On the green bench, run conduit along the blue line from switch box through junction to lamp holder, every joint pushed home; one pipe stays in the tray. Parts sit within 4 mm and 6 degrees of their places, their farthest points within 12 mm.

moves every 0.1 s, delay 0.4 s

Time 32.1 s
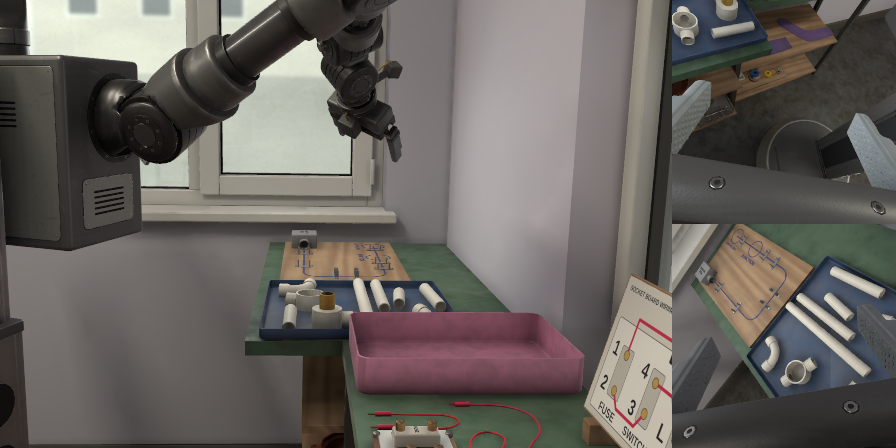C509 R515511587521558579580536453110e507450473 L388523620563555445440489421110e288510645

hold
R500497500 L500497500
R500490500e500490500 L500490500e500490500
R500481500e500482500 L500481500e500481500
R500477500e500477500 L500477499e500477500
R499478499e500479500 L499479499e500479500
R500482500e501481500 L500482500e500482500
R500491500e502490501 Le500490500
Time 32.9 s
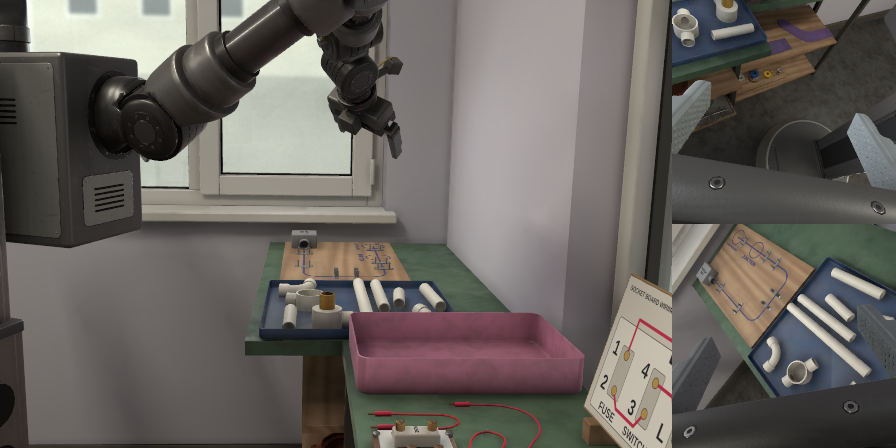C509 R515508587521558579580536453110e507448473 L389520621563555445440489421110e288508645

L500498500
hold
hold
hold
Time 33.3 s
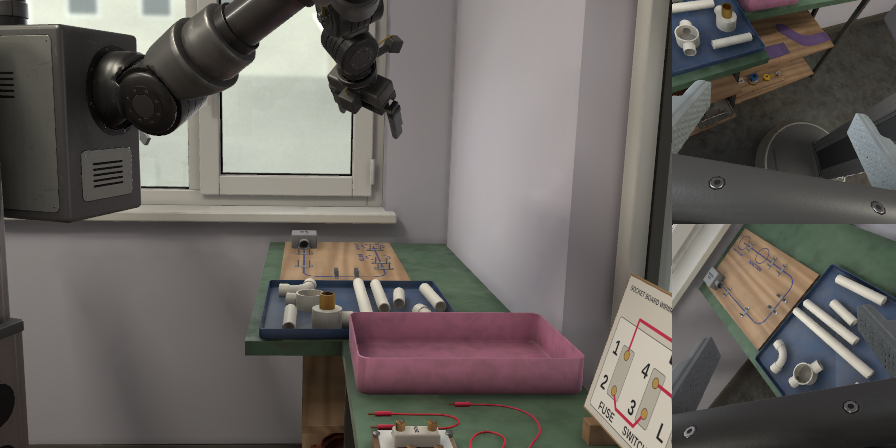C509 R515500587521558579580536453110e507439473 L388512620563555445440490421110e288499645

R499499500 L506504498500499500500
L513509496500498500500
L523515493501497500500
L530519491501496499500
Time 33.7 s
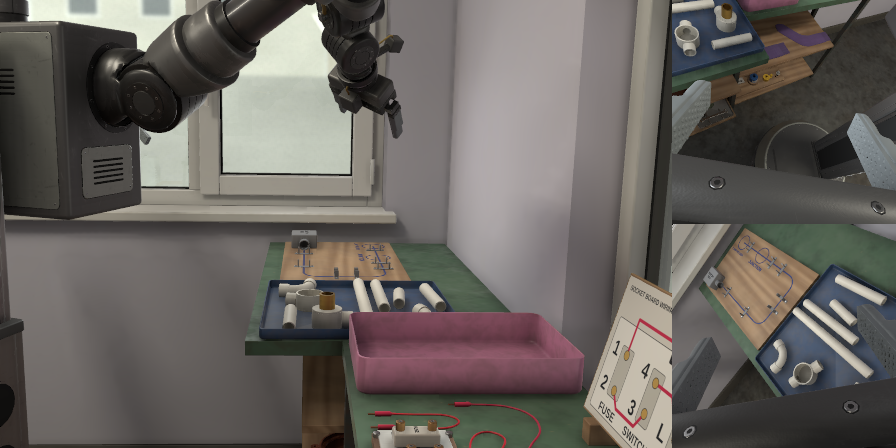C509 R515500587521558579580536453110e507439473 L389512620563555445440489421110e288499645

L538525488501495499500
L543529487502494499500
L547531486502494499500
L548531486502494499500
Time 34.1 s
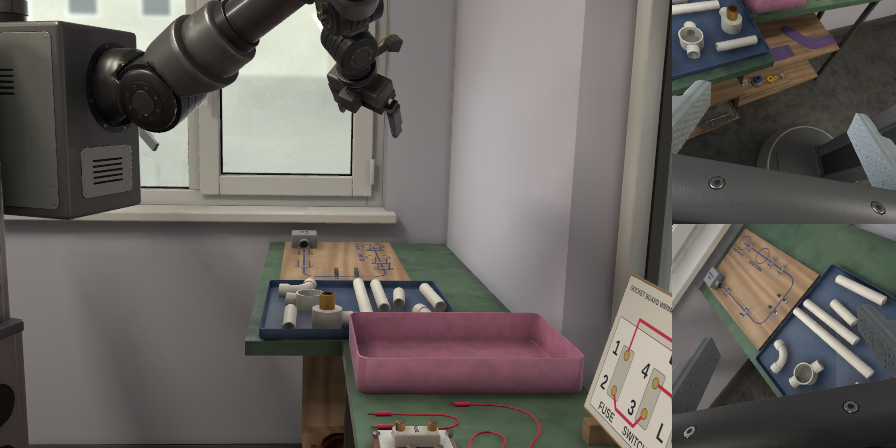C509 R514500587521558579580536453110e507439473 L395517619565555447442490419110e292501646

L547531486502493500500
L547531486502493500500
L547531486502493499500
L546531487502494499500
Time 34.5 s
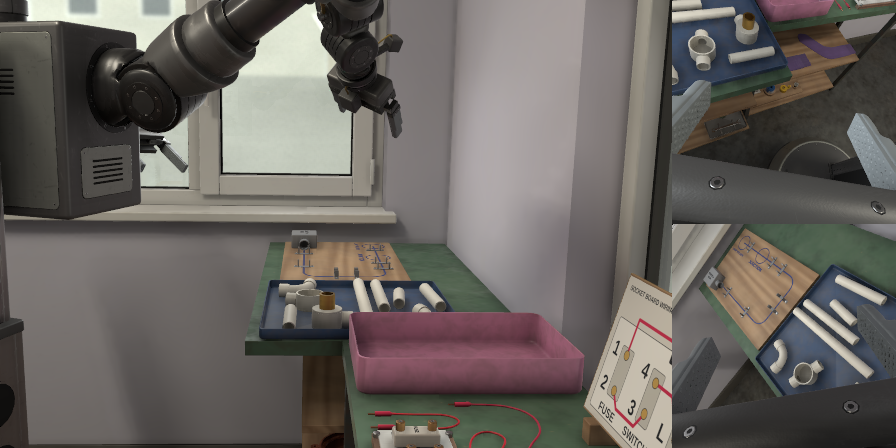C509 R514500587521558579580536453110e507438473 L413528613569555453449492415110e305510646

L546532486502493500500
L547532486502493500500
L548531486502493499500
L547531487502494499500
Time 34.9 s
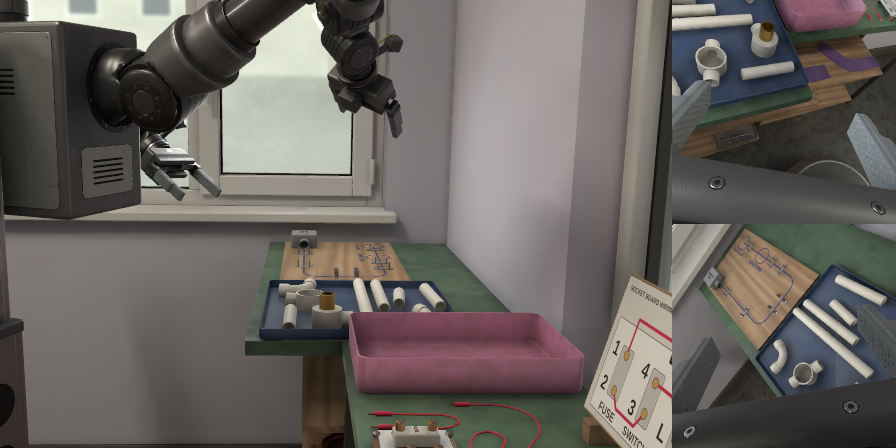C509 R514500587521558579580536452110e507438473 L432541608573556461456495410110e322519643

L546532487502493500500
L544531487502493500500
L539529489502494499500
L532526491502495499500
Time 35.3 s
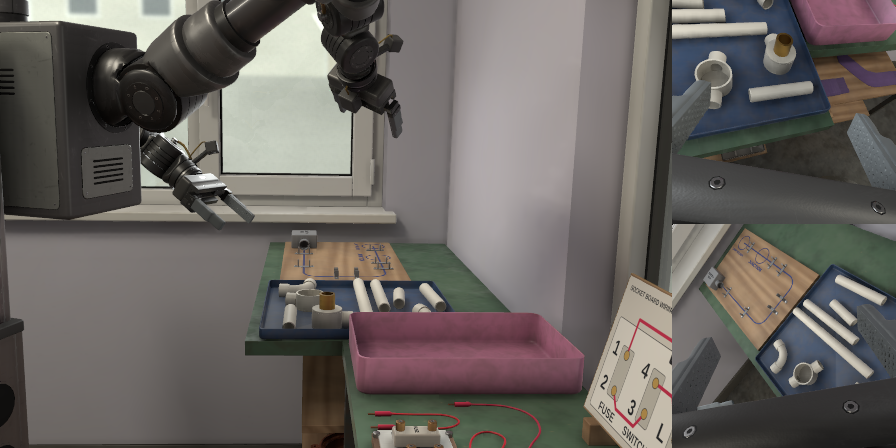C509 R515500587521558579580536452110e507438473 L452554602576557469464497407110e338527637

L522521494501496500500
L514516497501497500500
L506510499
hold
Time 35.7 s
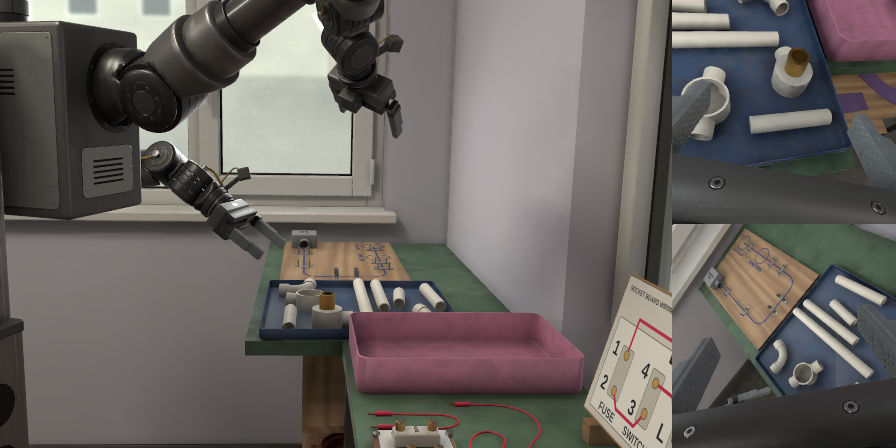C509 R515500587521558579580536452110e507438473 L469566597579557476472499404110e353534627

hold
hold
hold
hold
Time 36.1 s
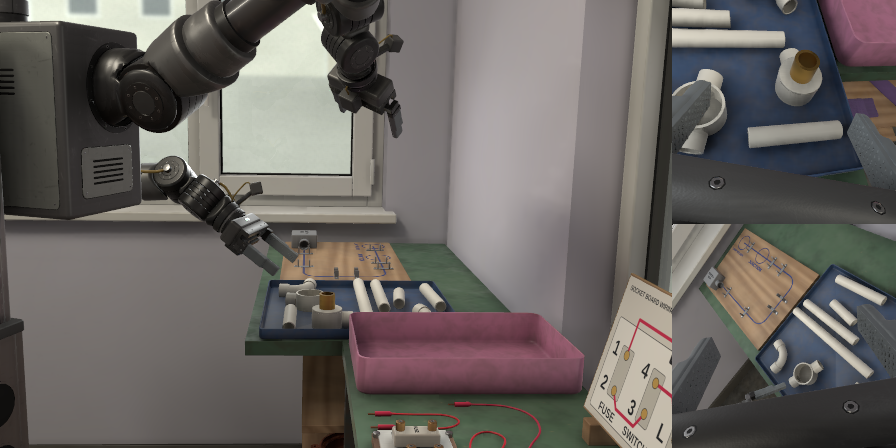C509 R515500587521558579580536453110e507438473 L475572596579557480475500403110e358537622

R501500499
R502500497500500499500
R505499494499500498500
R508499491499500497500e499507490
R510500488499500496500e500512486
R511501486499499496500e499515484
R513502484498499496500e499516483
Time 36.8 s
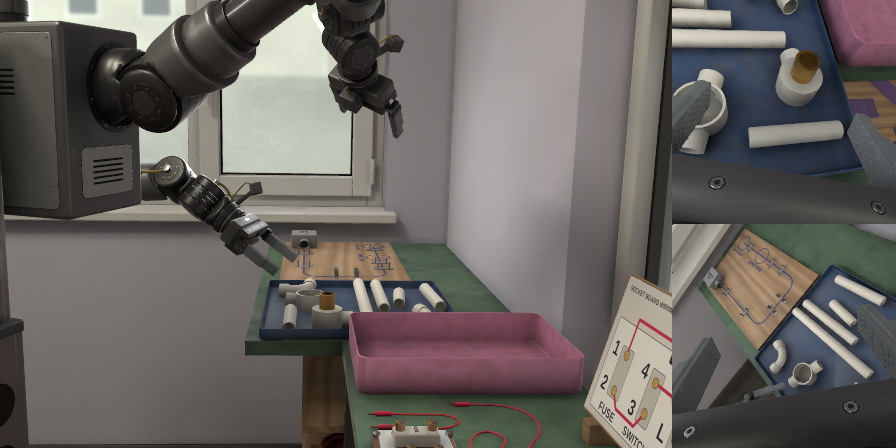C509 R515500586521558579580536453110e507439473 L474572596579557480475500403110e358537622

R513504483497499495500e500519482
R512505481497498495500e499522481
R511507481497497495500e499525481
R511509482497496495500e500528482
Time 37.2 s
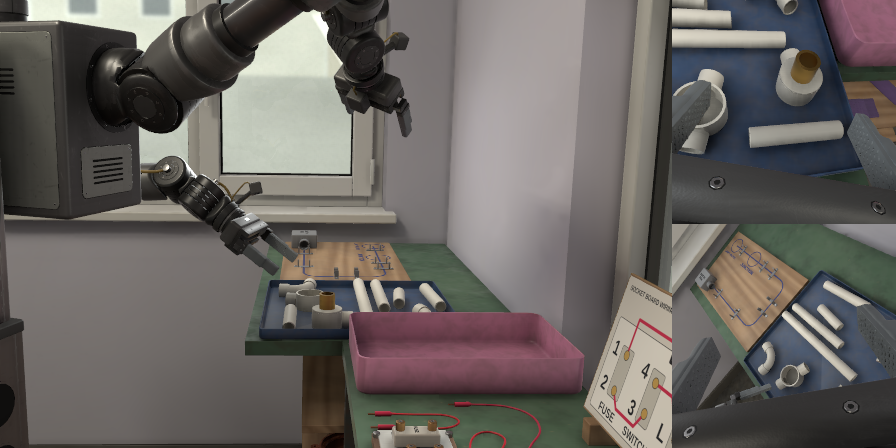C509 R519500582523558578582531453110e507443467 L474572596579557480475500403110e358537622

R509511483497496495500e501529485
R506513485496495496500e503531488
R503514488496493496500e504533490 L500500501
R501514490496492496500e504533492
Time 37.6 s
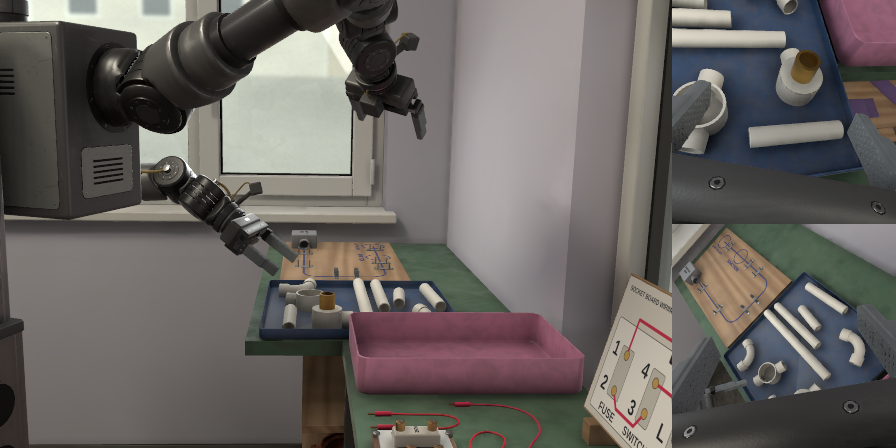C509 R524502574525559577586523454110e507452459 L474572596579557480475500403110e358537622

R499514492497491496500e503530495
R497514495497491496500e505530498
R496514497497490496500e506530502
R495513500497490496500e507527505
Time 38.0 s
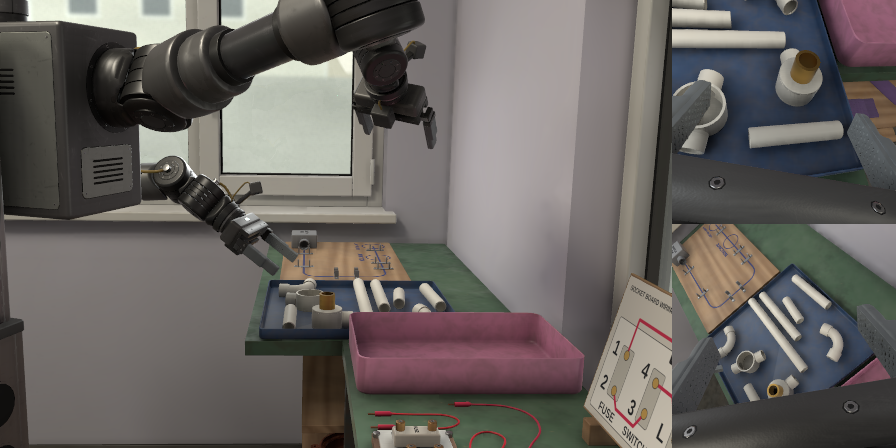C509 R527507568523561576590516460110e508465454 L474572596579557480475500403110e358537622

R494511501497490496500e506522505
R493509502497490497500e507519506
R493508502498491497500e506519506
R494506503499492497500e505516506
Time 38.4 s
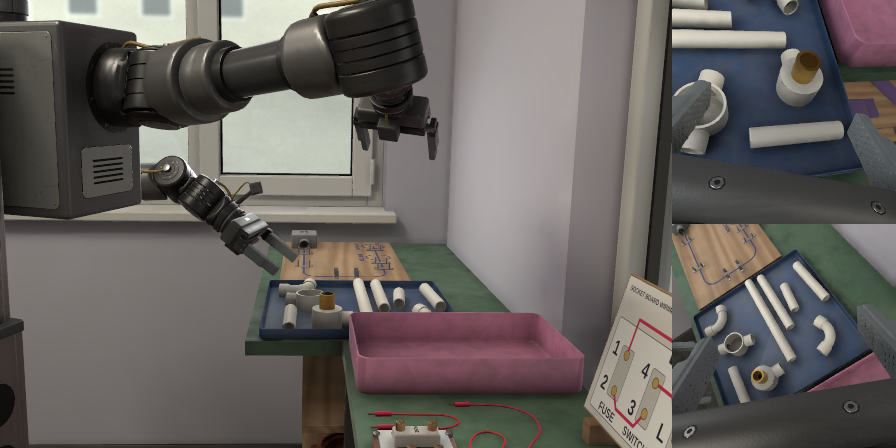C509 R526513566516563576596509472110e509477452 L474572596579557480475500403110e358537622

R495506502499493498500e503512505
R496504502499494498500e504509505
R496502502499496498500e503505504
R497501501499497499500e502502503
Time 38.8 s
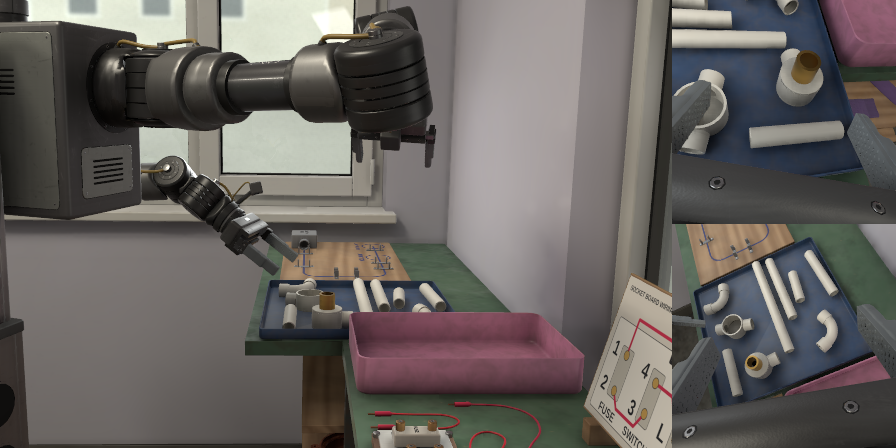C509 R524517566509565576599504486110e512486454 L475572596579557480475500403110e358536622

Re500501501
hold
hold
hold
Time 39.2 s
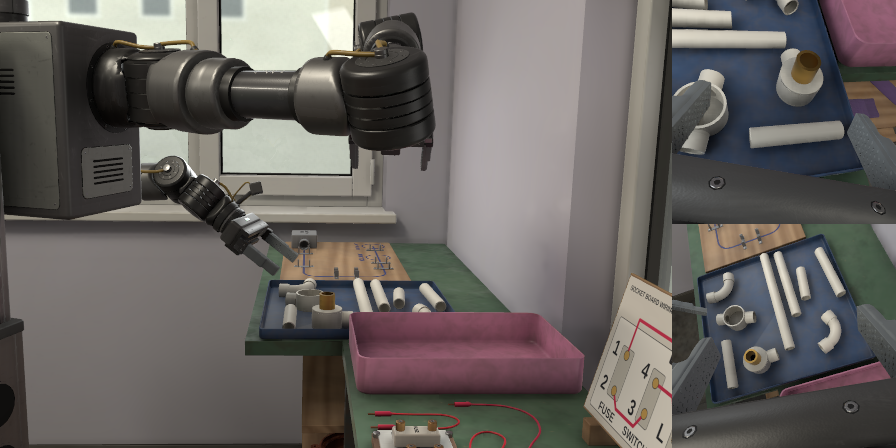C509 R522519567504566575600500494110e513490456 L475572596579557480475500403110e358537622

B503500504
B510500513
B519500525
R500501505 B528501537
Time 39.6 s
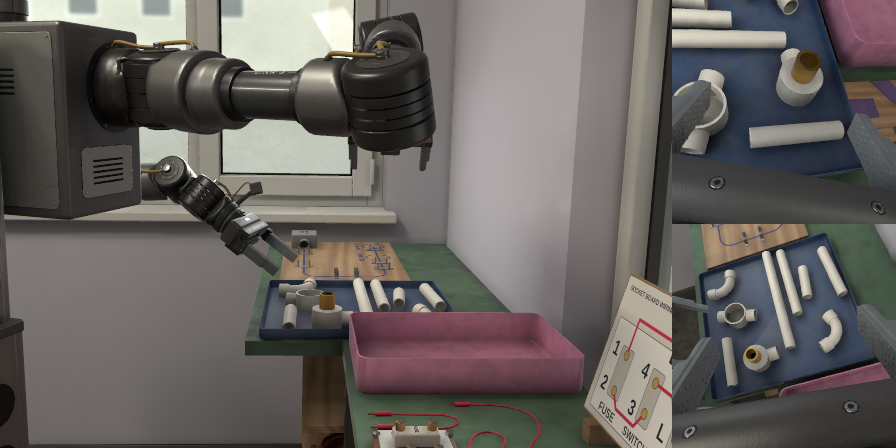C509 R522519567503566575600500496110e513490457 L475572596579557480475500403110e358537622

B536502548
L499501504 B544502556
R498500503 B549503562
B553503568
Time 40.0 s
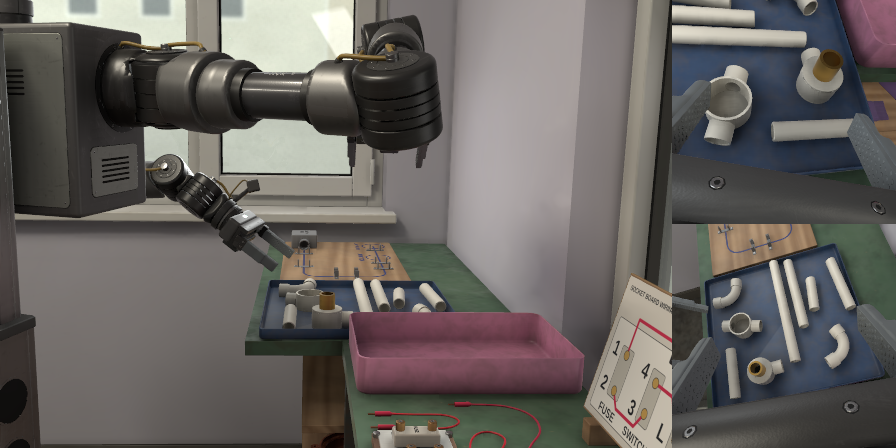C509 R521519579499565576600500501110e517490466 L472572606580557484480501402110e355537625

B557504573
B559504576
L498500501 B558504576
B557504574
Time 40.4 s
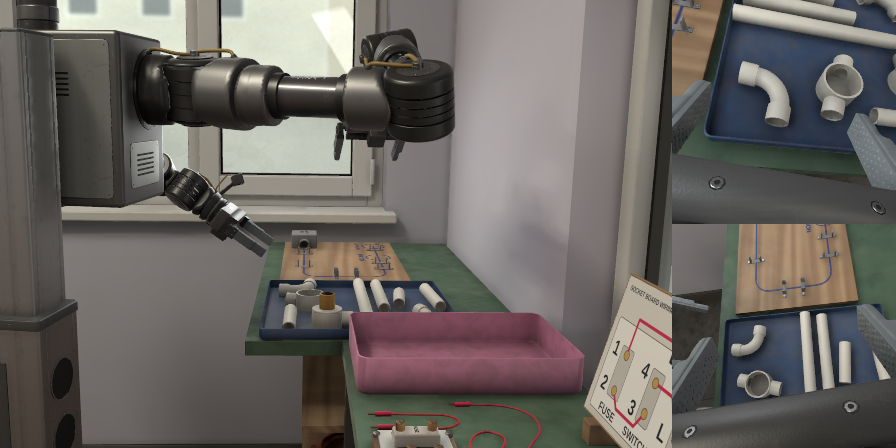C509 R511519626486566574598500519110e528490510 L459572644582558499498500400110e342536640

B555504571
R499498498 B551504565
B546503558
B540502549
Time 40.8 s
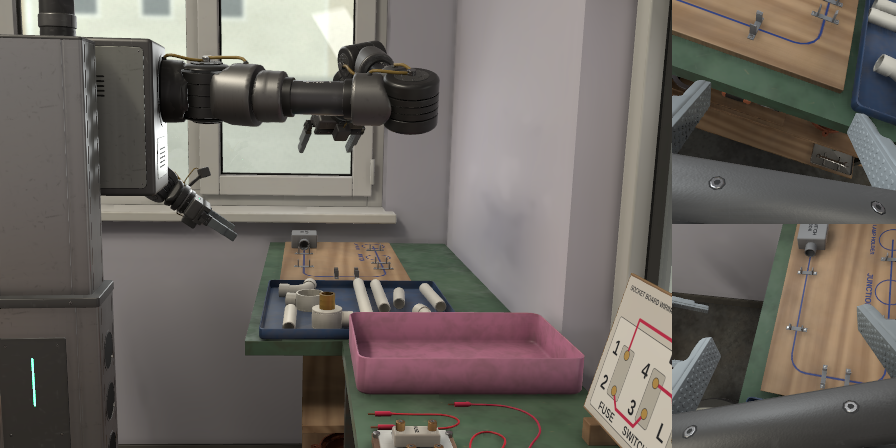C509 R488520682469566568591500541110e531490572 L432572687580558517521500402110e319536655

R501499497 B533502541
B524501531
L501499498 B514501518
R503498496 B506501507
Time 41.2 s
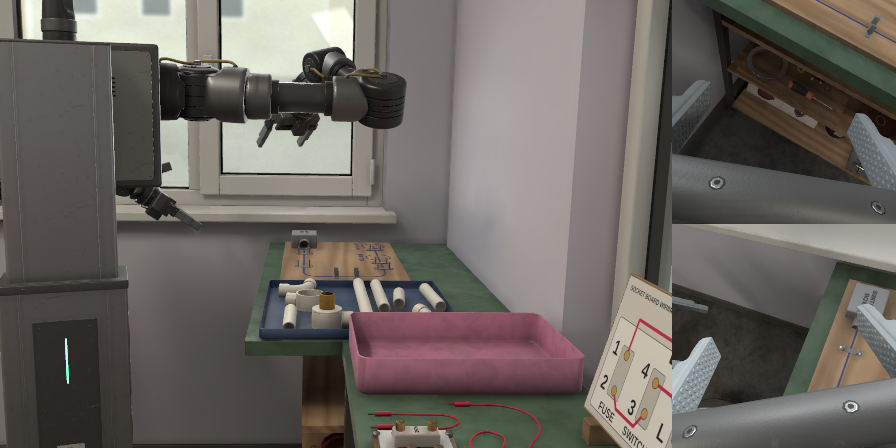C509 R458520724456566561582500558110e521490626 L403572717575557533540500408110e297537664

L503498497 B504501497
R503499497 B508501487
B514501475
L499502503 B520500463
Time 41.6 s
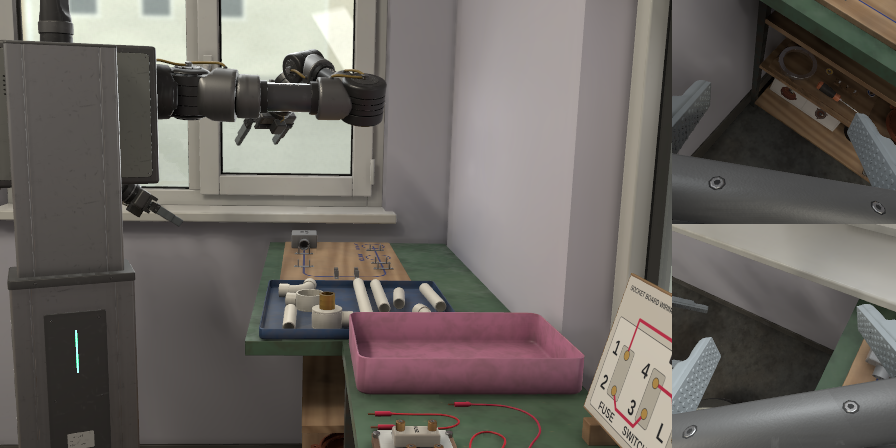C509 R443520739452566557577500564110e513490651 L389572728572557538547500412110e286537667

R500501502 B526500452
R502500499 L502500500 B531499443
L502500499 B535498434
R501500499500501500500 B538498427
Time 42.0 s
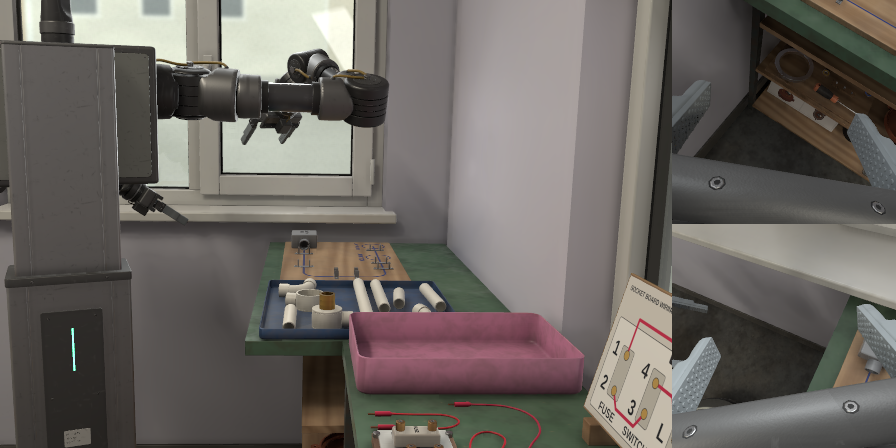C509 R449519738454566560580500561110e513490648 L394572730574557535543500410110e288537673

B541497423
B543497419
B545496416
B546496416
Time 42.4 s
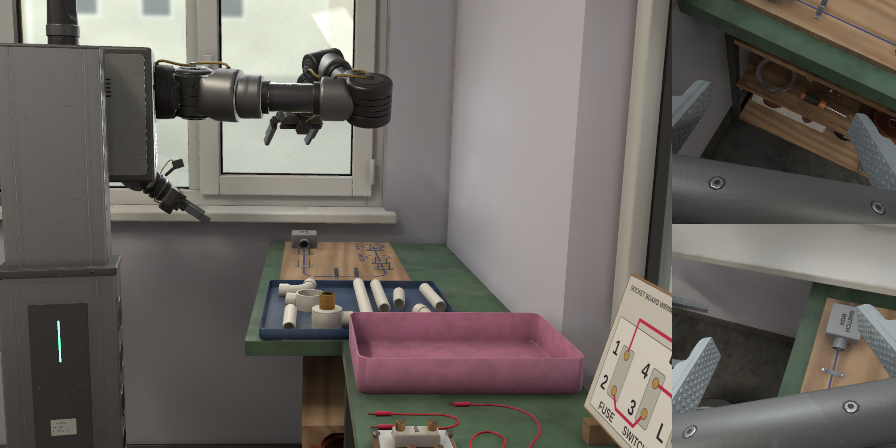C509 R467519735465566567589500546110e515490637 L412572736579557522527500404110e296537696

B545496419
B544496421
B542496424
B539496431
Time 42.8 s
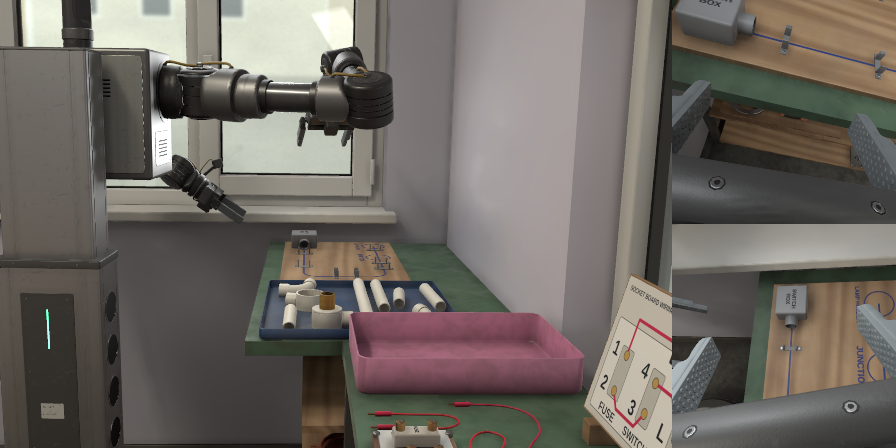C509 R491519725483566573597500523110e515490619 L438572740582557503504500400110e316537727

B536497439
B531497447
R499499501 B527498455
L499499500 B521498465
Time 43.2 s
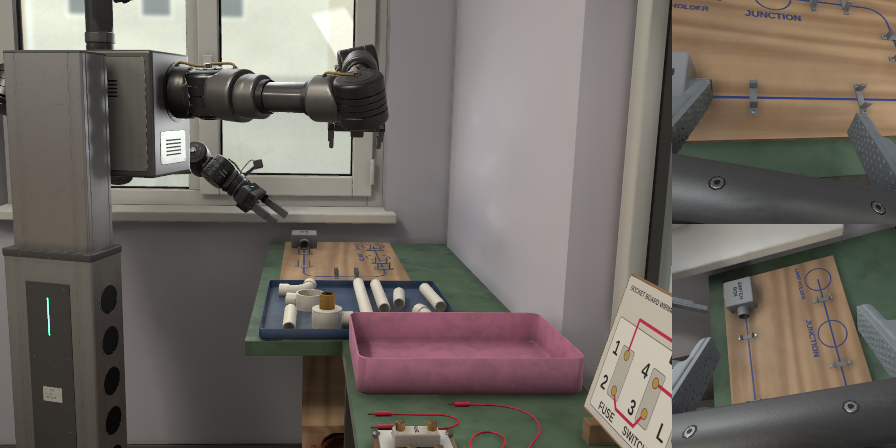C509 R512519710500566575600500500110e510490601 L464572737580557484480500402110e343537754

B515498476
B510499484
R498499500500499500500 L498499500 B504499493
B499499491
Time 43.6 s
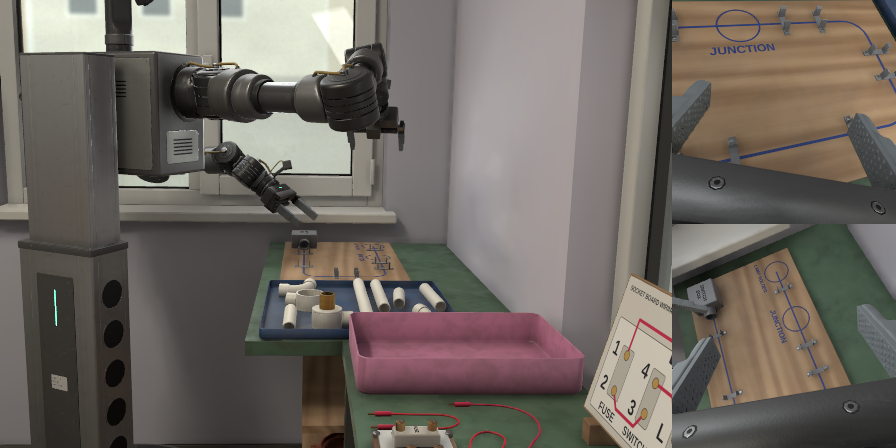C509 R526519697513566574599500483110e503490588 L482572732576558470464500407110e369537771

B495499478
B492499461
R500500496 L501499497 B490499446
B488499436
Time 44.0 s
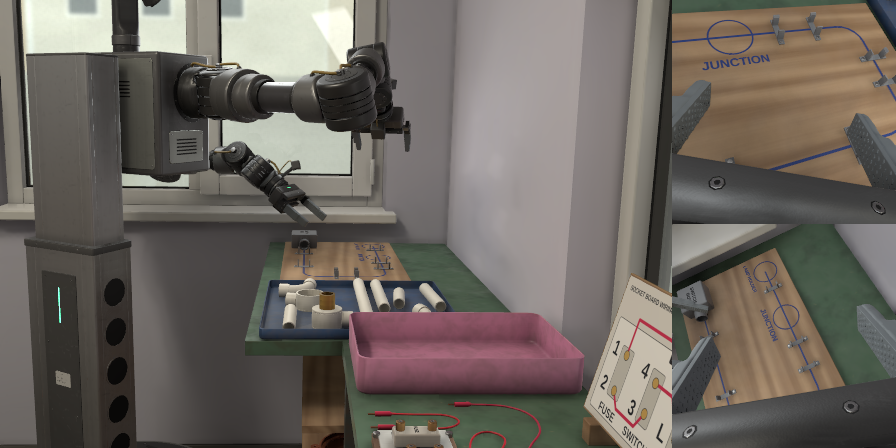C509 R527519695514566574598500481110e503490587 L485572731575558468461500408110e373536773

R500500498 L500500498 B487500430
B486500426
R499499500500501500500 B486500426
B486500429
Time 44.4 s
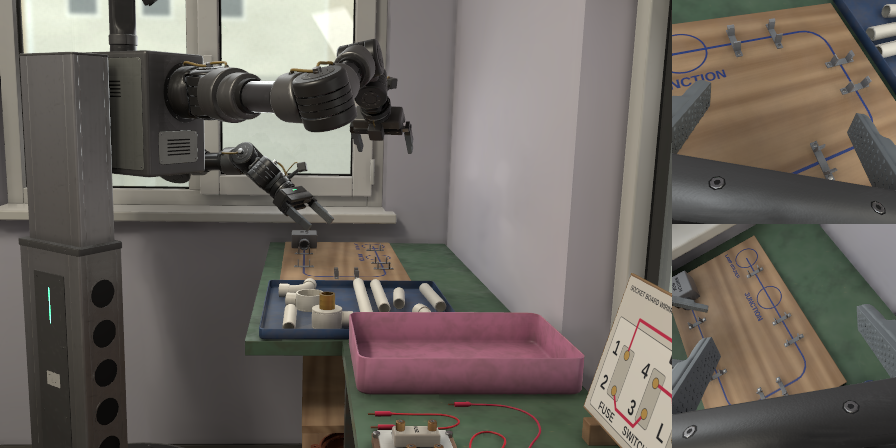C509 R528519673523566571595500469110e493490572 L490572713571557459450500413110e382537770

B487500434
B490500446
B492499459
R500500503 L500500503 B495499475
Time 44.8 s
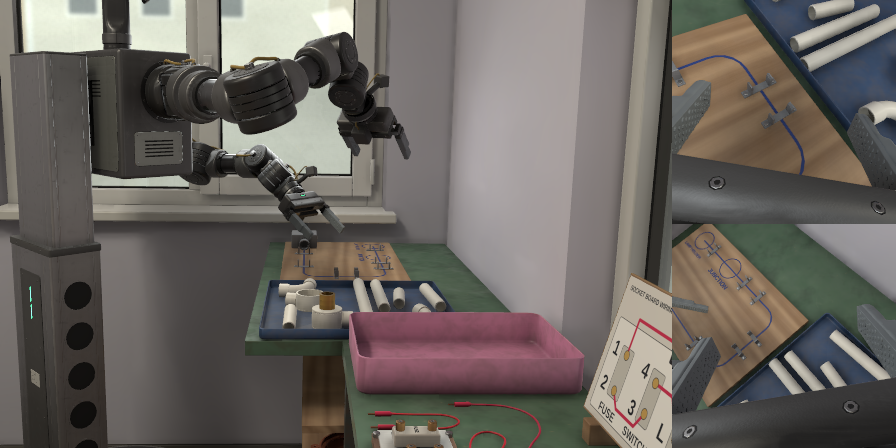C509 R522519634538566565586500450110e467490543 L493572682561557446434500425110e399537760

hold
R501500504 L501500503
R502500503500499500500
hold
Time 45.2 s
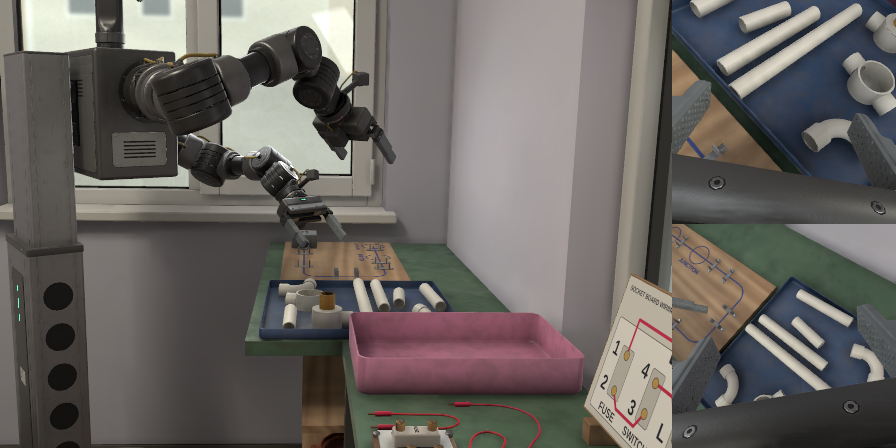C509 R514519608547566559578500437110e443490525 L492572659553558437423500436110e412537749

hold
hold
hold
hold
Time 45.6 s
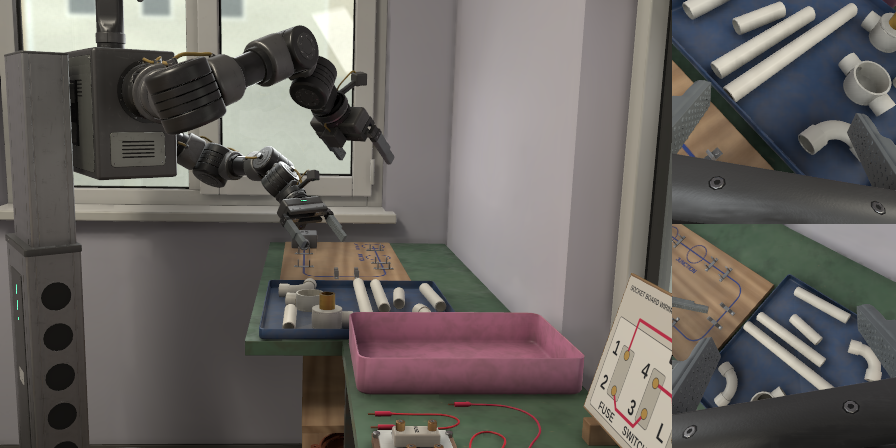C509 R514519608547566559578500437110e441490523 L492572659552557437423500436110e413537749

R500507502500498500500 L499501508502501501500 B500500500
R500515503500495500500 L497502516504503502500
R500525505500492500500 L495503528507505503500
R501534507500490500500 L493504537509507504500
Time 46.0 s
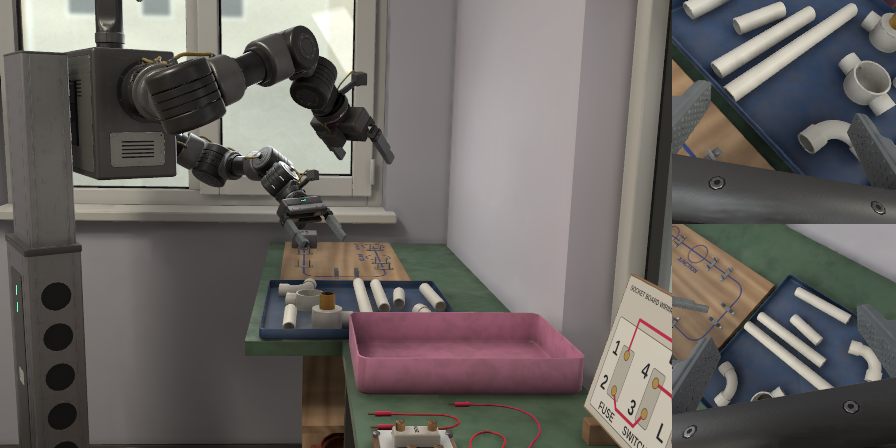C509 R513519608547566559578500438110e441490523 L492572659552557437423500436110e413537749

R501544510500487500500 L493505548512509505500
R501550511501485499460e511505504 L492506554514510506460
R501554511501484499460 L491507559516511506460
R501555511501483499460 L490507560516511505460
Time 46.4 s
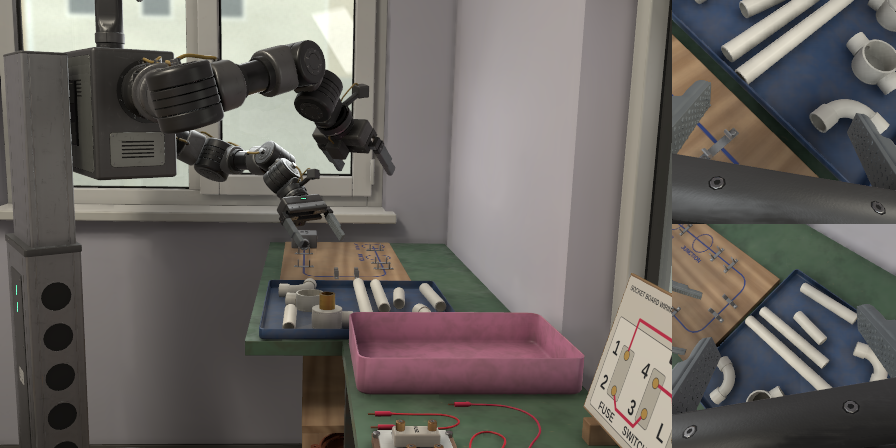C509 R514527610542566563583500444110e441490523 L491573667547563439420502440110e413533752

R501555511500483500460 L490506560516510504460
R501555511500483500460 L491507561517510504461
R501554510500484500460 L492506561517510503500
R500554509500484500468 L492506562517510502500
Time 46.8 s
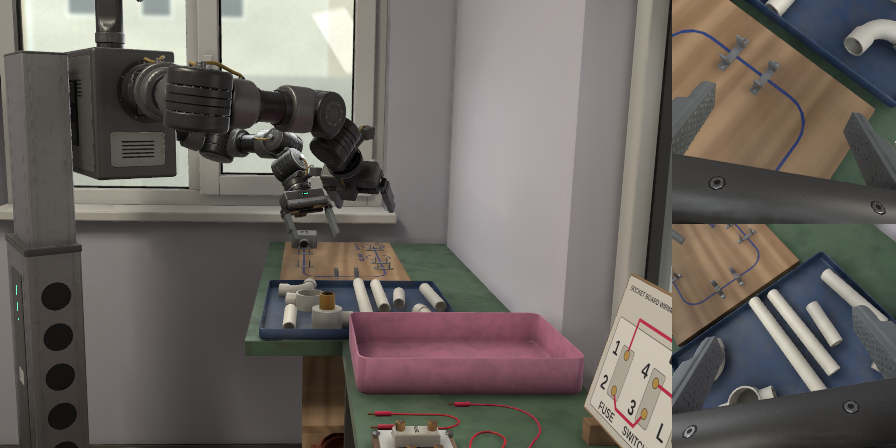C509 R514548614528565571593500463096e445492525 L487576689534578447412506453096e415522762

R500548508500486499500 L491505561517510502500
R500540507500488499500 L491505561517509501500
R499529505500491500500 L492505560516509500500
R499520502500494500500 L492506559516508500500
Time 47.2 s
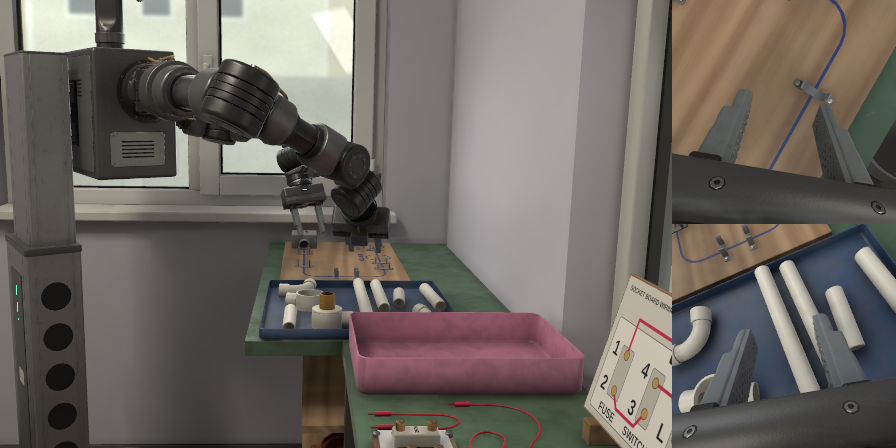C509 R515570618510565576599500486038e460491533 L483578714524590463406511468050e414510770

R499510501500497500500 L494506552514507499500
R500504500 L495507545513506499500e492496510
L496508531509505499500e496501506
L497508521506503499500e497504504
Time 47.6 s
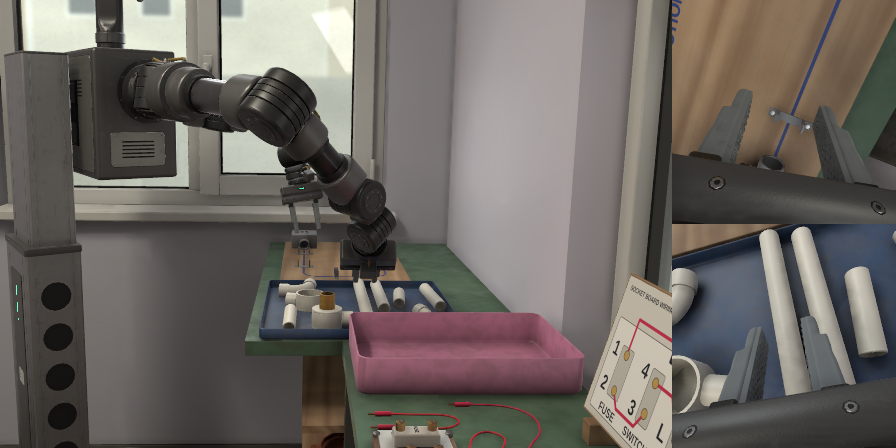C509 R514586621498565576600500503028e474494543 L479580739519596481403516484050e412502776

L499506510504502499500
hold
L500500500500500500500
hold
